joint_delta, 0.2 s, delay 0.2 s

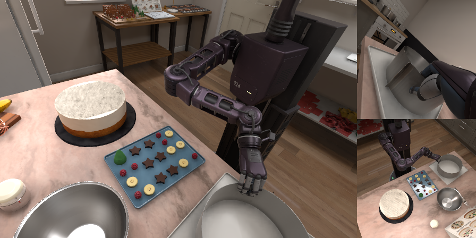R joints 78 -7 -97 108 19 -65 77, 359 288 64, 23 33 -91, 53 74 40, 0, tips 13 33 104, 16 44 105, 5 40 104, -11 40 102, -23 46 91. Torso joints 614. Base. Camera 705 366 527, -47 -59 -66, -83 54 11

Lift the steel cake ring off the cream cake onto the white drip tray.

R499501500503497498501517t500488500i502513500m497515501r500514500l499510500 B500500500
